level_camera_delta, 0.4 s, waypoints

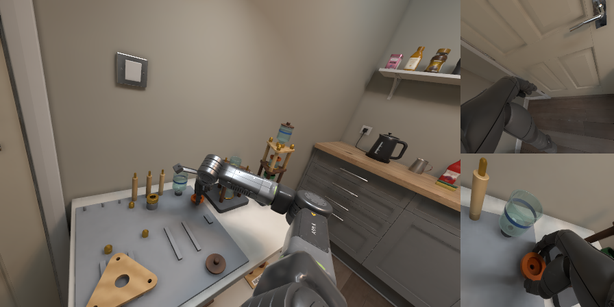R -27 456 588, 0 100 0, -13 0 99, 47, tips 15 14 124, 24 77 126, 6 76 125, -10 40 61, -21 39 55. L -440 115 0, 0 100 0, 92 0 -38, 96, tips 15 12 123, 21 -106 124, 4 -106 125, -13 -107 122, -28 -104 102. Base. Head -68 17. Camera 497, 9 37 92, 97 -23 0

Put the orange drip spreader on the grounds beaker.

R510420500500501500486t501511498i499494499m500493499r500501496l500500497 L500500500500500500500 B500500500 E501500
